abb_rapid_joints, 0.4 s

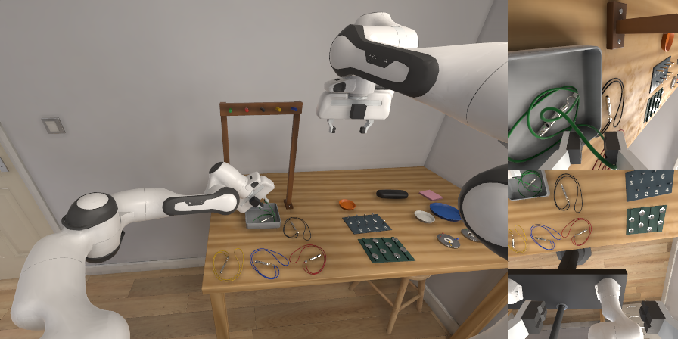R joints 6 -1 5 81 0 100 11, 578 -255 483, 0 0 -100, 0 -100 0, 80. L joints -34 83 79 95 -63 37 55, 713 -4 91, 15 -69 -71, 6 -71 70, 18. Camera -73 4 692, 88 4 -48, 4 -100 0
T_ROB_R: MoveAbsJ [6.0,-0.9,5.3,80.7,0.1,100.2,11.3], vmax, fine, tool0;
T_ROB_R: g_MoveTo 80.0;
T_ROB_L: MoveAbsJ [-33.8,82.5,79.3,95.1,-63.0,37.2,55.4], vmax, fine, tool0;
T_ROB_L: g_MoveTo 18.1;

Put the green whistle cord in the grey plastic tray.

T_ROB_L: MoveAbsJ [-36.8,88.4,81.4,98.9,-54.4,24.9,44.1], vmax, fine, tool0;
